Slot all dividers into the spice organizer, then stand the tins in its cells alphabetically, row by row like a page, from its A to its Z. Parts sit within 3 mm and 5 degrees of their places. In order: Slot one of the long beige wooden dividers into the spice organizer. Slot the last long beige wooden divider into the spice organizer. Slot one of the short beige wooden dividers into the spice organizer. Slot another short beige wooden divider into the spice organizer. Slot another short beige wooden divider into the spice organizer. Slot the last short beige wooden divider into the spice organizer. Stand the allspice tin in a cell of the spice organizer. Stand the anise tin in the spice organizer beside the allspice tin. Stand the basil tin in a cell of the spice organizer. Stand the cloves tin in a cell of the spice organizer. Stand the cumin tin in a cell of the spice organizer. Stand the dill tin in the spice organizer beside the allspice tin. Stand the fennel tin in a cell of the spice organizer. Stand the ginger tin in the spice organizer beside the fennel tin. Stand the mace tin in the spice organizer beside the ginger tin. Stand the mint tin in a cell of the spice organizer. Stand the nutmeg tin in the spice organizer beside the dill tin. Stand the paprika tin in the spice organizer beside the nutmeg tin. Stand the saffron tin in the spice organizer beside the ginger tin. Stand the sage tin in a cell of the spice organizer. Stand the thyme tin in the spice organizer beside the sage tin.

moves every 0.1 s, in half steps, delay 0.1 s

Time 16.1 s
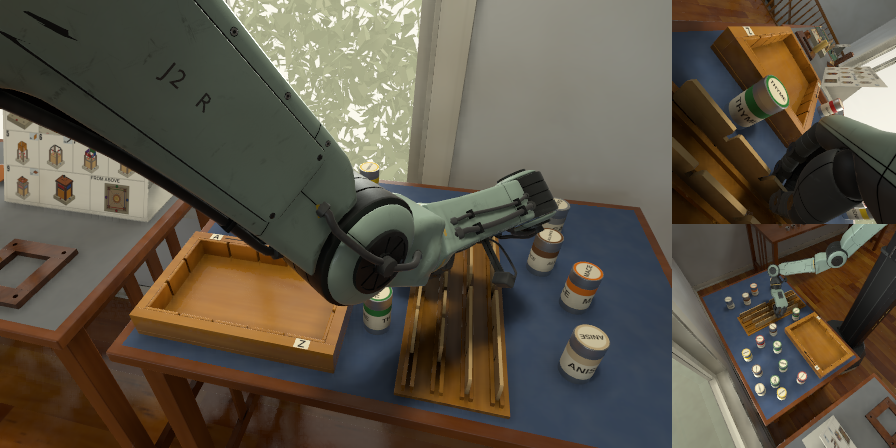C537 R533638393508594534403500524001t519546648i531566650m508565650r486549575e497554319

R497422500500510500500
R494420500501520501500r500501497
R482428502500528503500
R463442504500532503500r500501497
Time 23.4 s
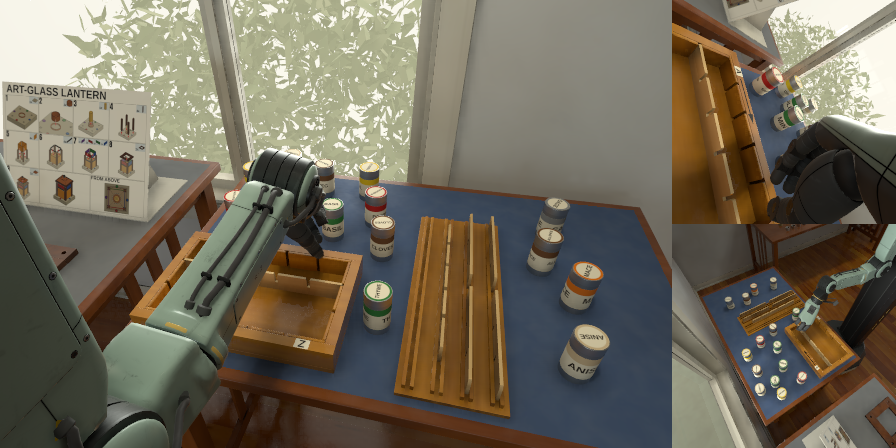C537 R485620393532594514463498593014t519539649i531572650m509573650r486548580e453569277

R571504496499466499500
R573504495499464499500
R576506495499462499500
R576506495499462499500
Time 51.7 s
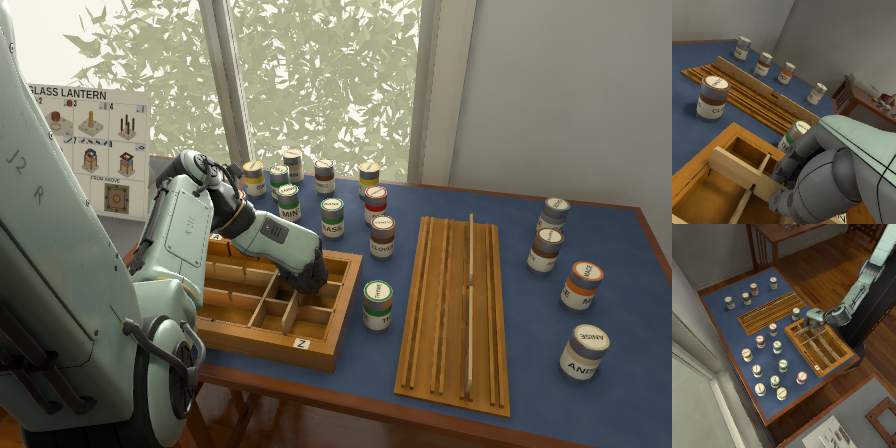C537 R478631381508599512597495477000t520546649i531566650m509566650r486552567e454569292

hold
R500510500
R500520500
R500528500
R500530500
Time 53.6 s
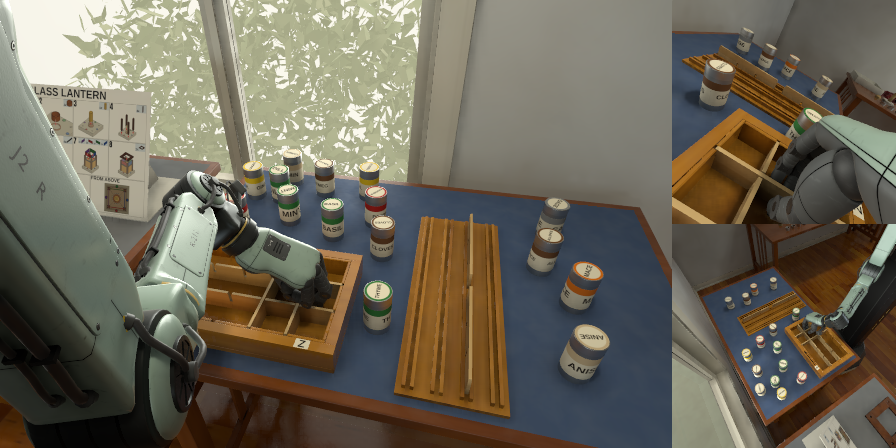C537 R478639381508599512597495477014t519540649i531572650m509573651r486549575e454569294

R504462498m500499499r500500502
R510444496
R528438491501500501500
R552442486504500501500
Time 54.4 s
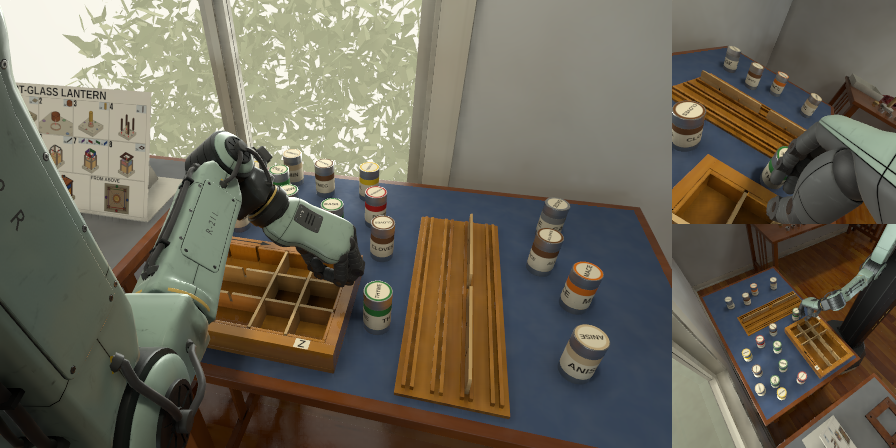C537 R494621376506599515597497477014t519539649i531572650m509572650r486548579e455569285

R604498469506500497500
R604502469506502497500
R604506469507502498500
R604510469
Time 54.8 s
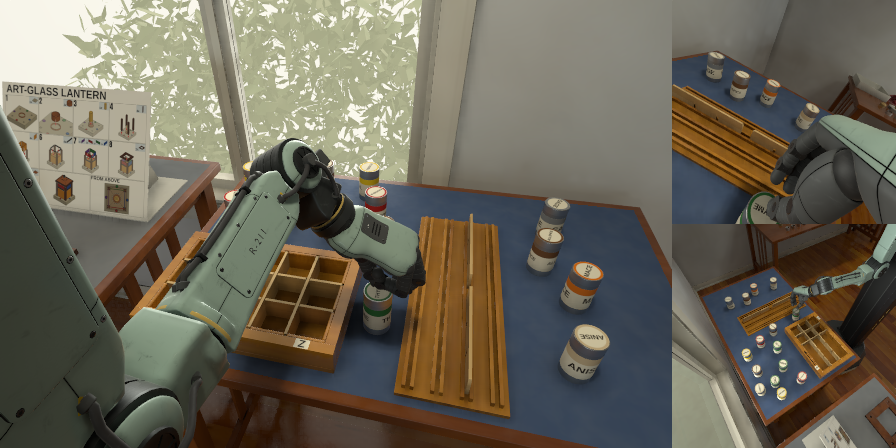C537 R517620369505598519597499477014t519539649i531572650m509572650r486548579e454569281

R603516468504500498500
R598522469506500497500
R584530475506502497500
R563536483
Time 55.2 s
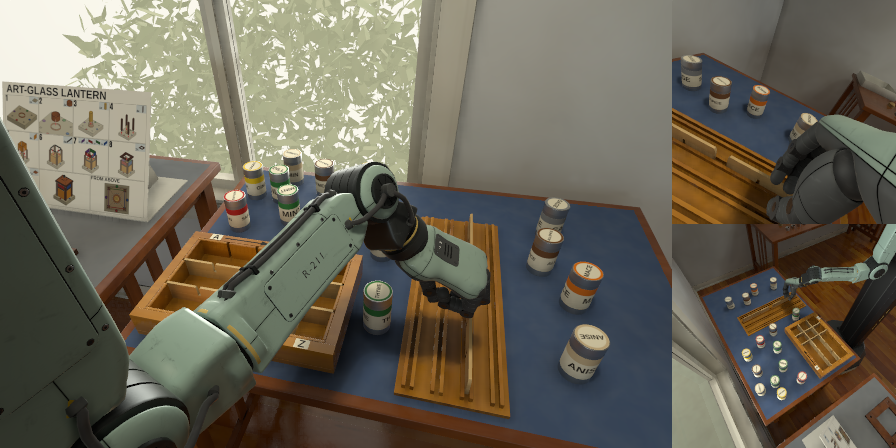C537 R539623363505597523597500477014t519539649i531572650m509572650r486548579e455569283

R537538491
R514534497
R501524499
hold
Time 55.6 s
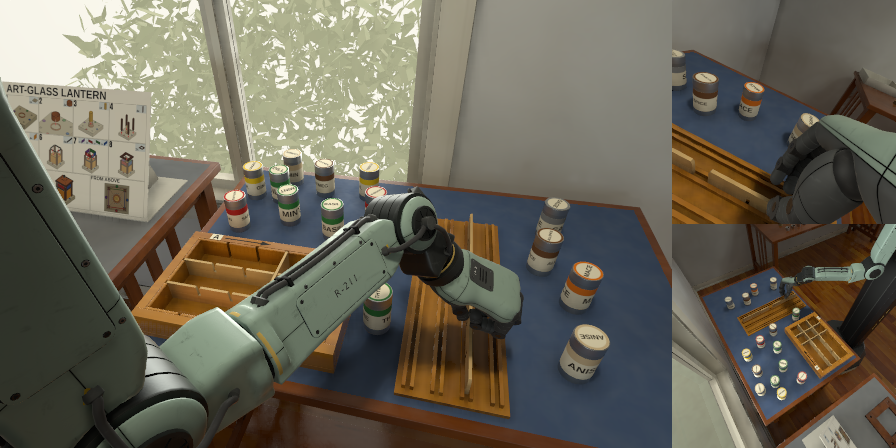C537 R548630360505597524597501477014t519539649i531572650m509572650r486548579e457569286

hold
hold
R501510501
R501522501
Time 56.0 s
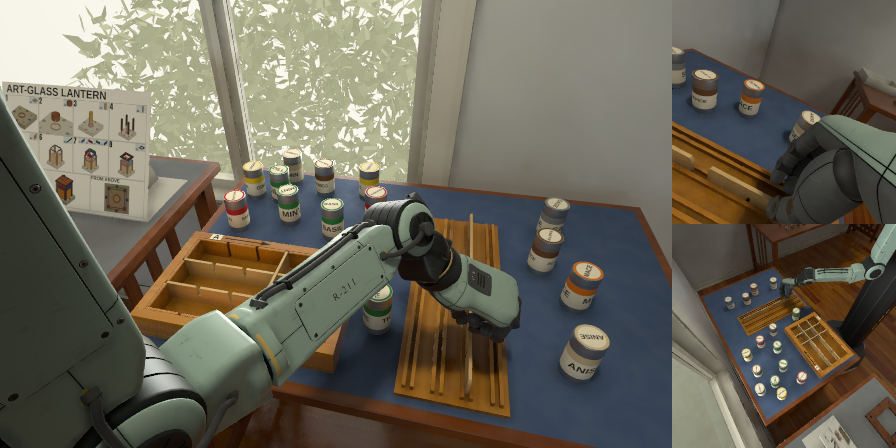C537 R548632360506597524597500476014t519539649i531572650m509572650r486548579e457569286

R500530500
R500530500t500503499i500497499m500498500
R500524500t500507499i500494499m500495500
R500516500t500506500i500495500
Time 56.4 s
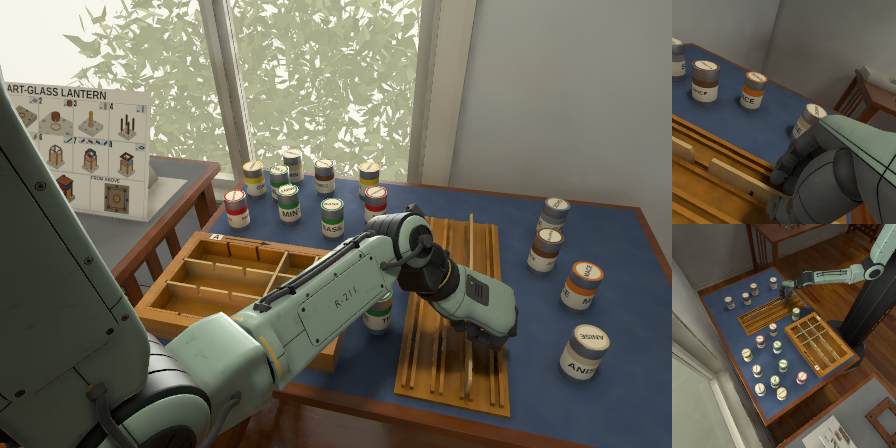C537 R549637360506597524597500476014t519539649i531572650m509572650r486548579e458569287

R500508500t500504500i500496500m500495500
Rt500504500i500496500m500495500
Rt500499500i500499500m500495500
Rt500504499m499499499
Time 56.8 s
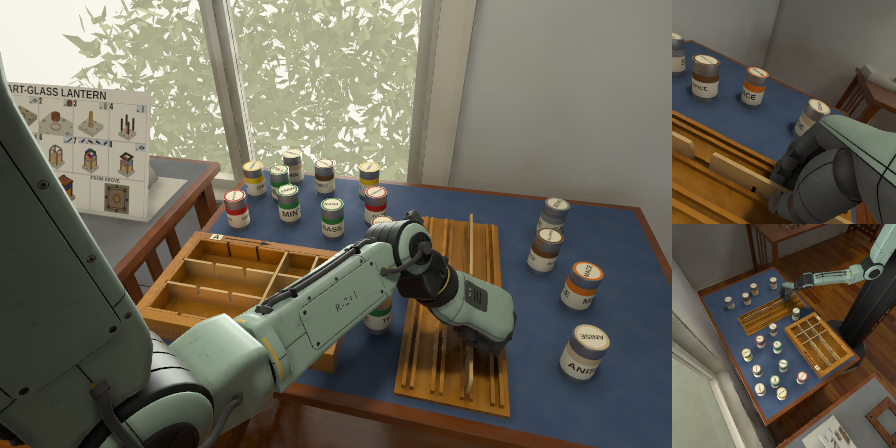C537 R549640360506597524597500476003t519545649i531566650m509566650r486548579e458569287

Rt501508497i499498499m499499498r500501498
Rt501513496i499496498m499497497r500500496
R499498501t501511497
R500486500t501509497i499495498m500495498r500500497
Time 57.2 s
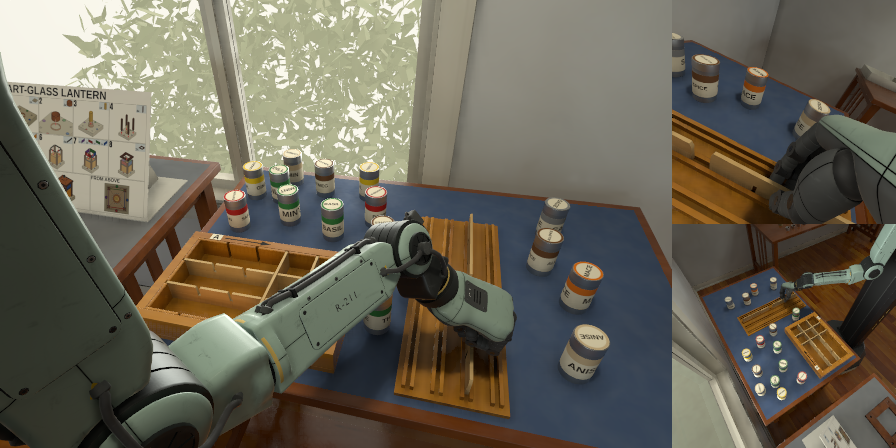C537 R549640360506597524597500476001t519546648i531566650m508567650r486549577e458569287

R500472500r500500497
R493454502r500500497
R485440505r500501497
R469434509r500501497
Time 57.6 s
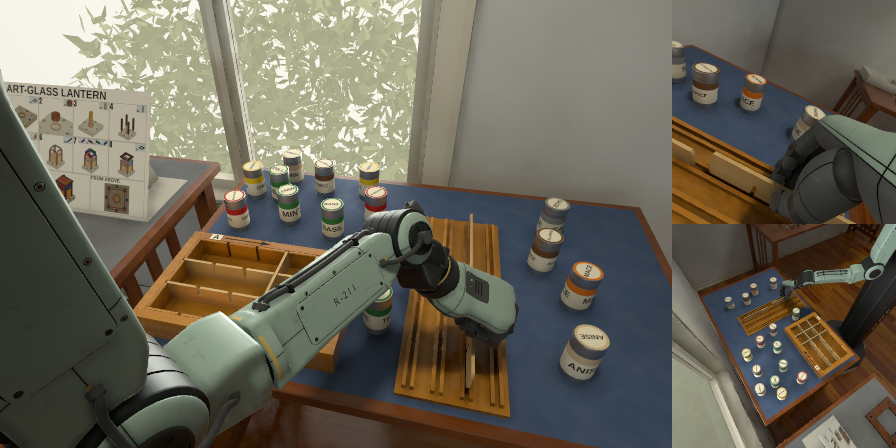C537 R548636360506597524597500476001t519547648i531566650m508566650r486548574e457569286

R451438514
R431448520r500501497
R413458525500500497500
R404468528
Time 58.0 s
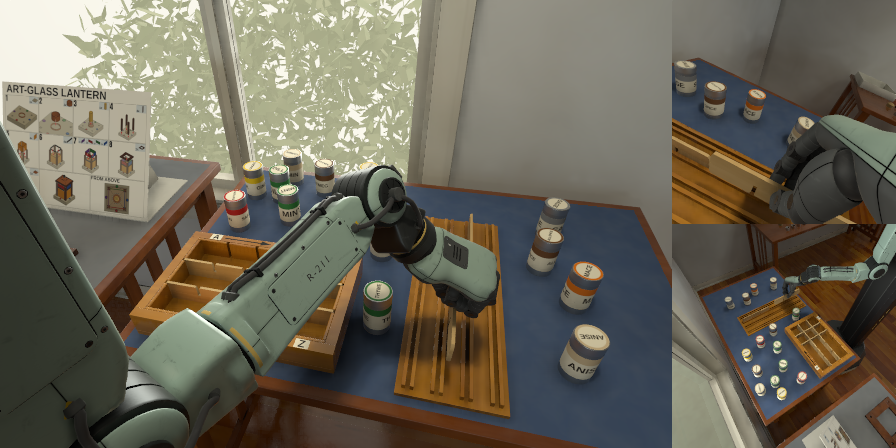C537 R538621363507597524597499476001t519547648i531566650m508566650r486550570e454569282

R399480528500498500500r500502498
R397488529500498500500
R397496529
R396500531499500501500
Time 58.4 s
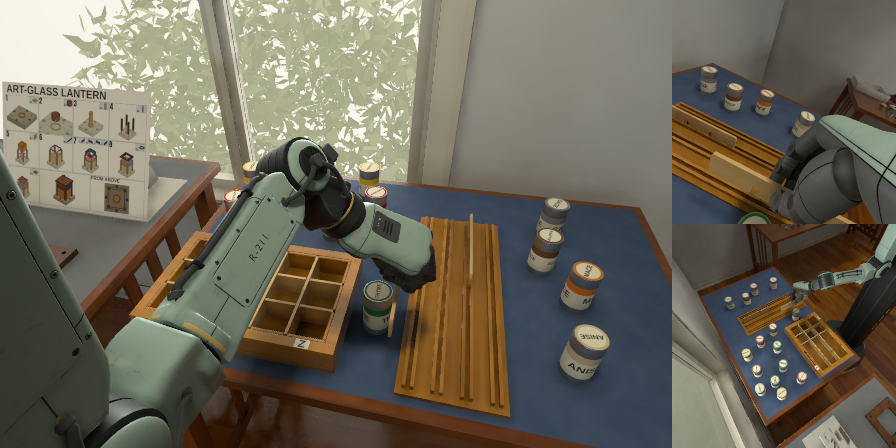C537 R516615369509597524597497476001t519546648i531566650m508566650r486552567e453569277

R396504531
R396506531500498500500
R395508529499498499500
R395510529
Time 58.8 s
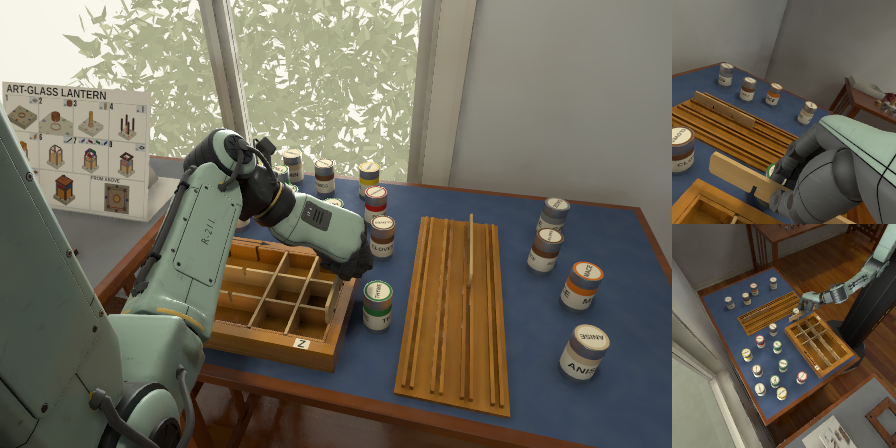C537 R493615376510597524597495476001t519546648i531566650m508566650r486552567e455569279

R397510529
R396510531500500500500
R396512531
R400516529
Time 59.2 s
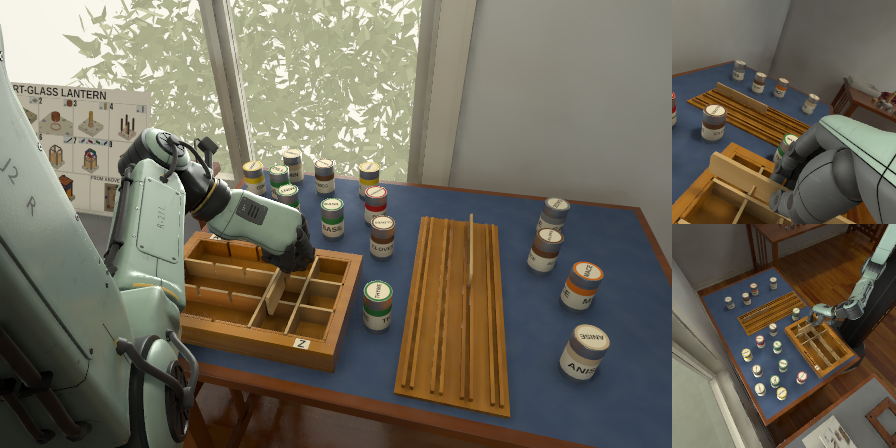C537 R474617381512597523597494476001t519546648i531566650m508566650r486552567e454569289

R406518526499498501500
R424522522
R444524515499500501500
R470526508
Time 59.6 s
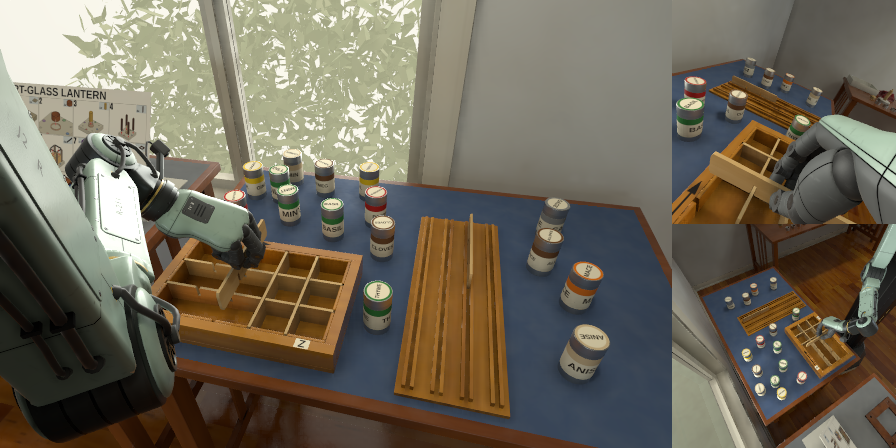C537 R451621387513596523597492477001t519546648i531566650m508566650r486552567e449568299

R489524503
R500516500
hold
R500500500
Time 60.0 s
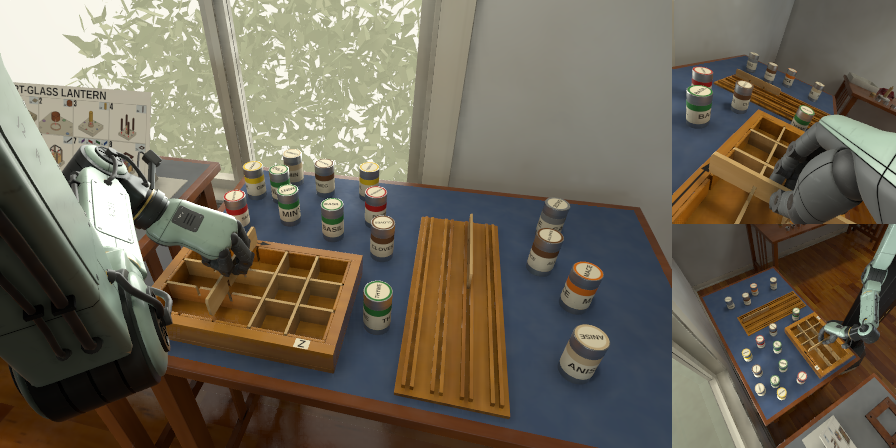C537 R447626388513597522597493476001t519546648i531566650m508566650r486552567e447567302

hold
hold
hold
R500504500500500503500
R500508500
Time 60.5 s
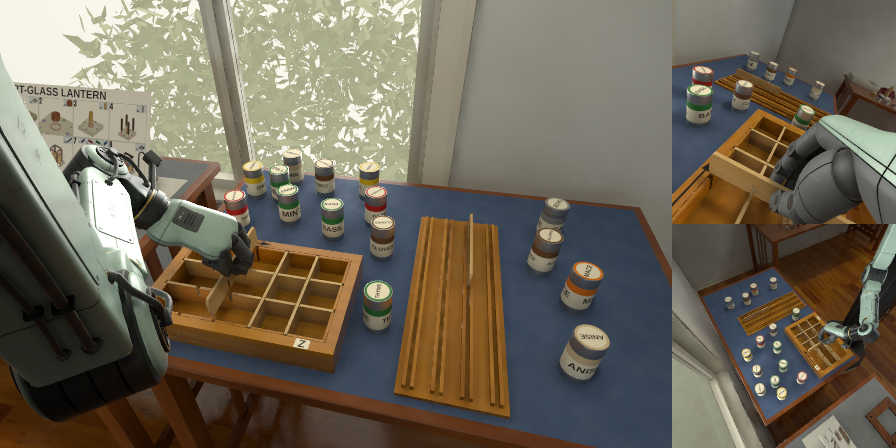C537 R447626388512597522597493476001t519546648i531566650m508566650r486552567e447567302

R501510501
R500508503
R500508500
R500508500
